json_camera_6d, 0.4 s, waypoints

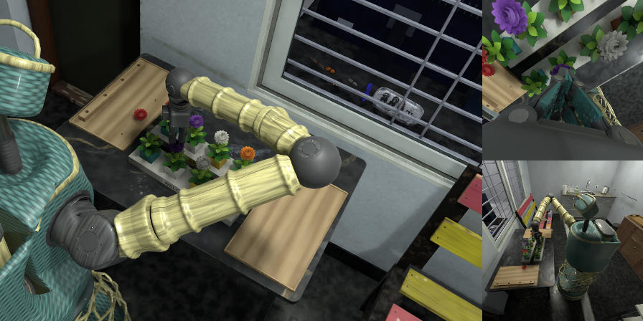R -197 -70 1599, -15 62 77, 14 79 -60, 0. Base. Camera 1428, 15 -62 -77
{"arm": {"position": [-0.197, -0.070, 1.599], "rotation": [0.980, -0.017, 0.198, 0.136, 0.787, -0.602], "gripper": 0.000}, "base": [0.000, 0.000, 0.000]}

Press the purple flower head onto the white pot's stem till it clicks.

{"arm": {"position": [-0.198, -0.065, 1.605], "rotation": [0.980, -0.018, 0.198, 0.137, 0.787, -0.602], "gripper": 0.000}, "base": [0.000, 0.000, 0.000]}
